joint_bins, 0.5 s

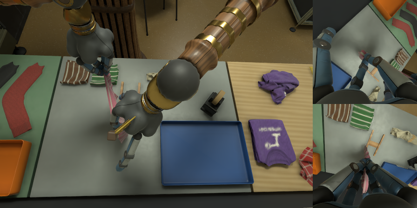R joints 14 84 -88 106 84 -93 29, 556 112 295, 0 1 -100, 46 89 1, 0, tips 0 -5 181, 9 4 183, 0 13 185, -11 1 184. L joints 52 90 -100 93 108 -56 126, 765 192 277, 13 -48 -87, -1 -87 49, 0, tips 0 11 183, 116 0 177, -6 -1 179, -115 0 177. Torso joints 429. Base. Camera 890 266 800, -37 7 -93, 1 100 7

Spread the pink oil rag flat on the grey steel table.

133 124 126 133 122 132 134 0 128 128 128 128 128 128 128 128 128 128 128 128 121 126 126 123 126 127 127 0 128 128 128 128 128 128 128 128 128 128 128 128 128 128 128 128
